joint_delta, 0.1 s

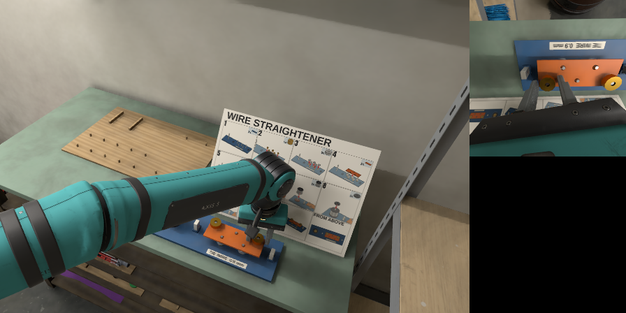R joints 50 1 109 0 70 -41, 439 -450 60, 0 0 -100, 16 99 0, 38. Camera -41 -347 763, 74 -4 -67, 1 -100 7

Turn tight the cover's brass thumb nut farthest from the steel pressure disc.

R500500500500500431482
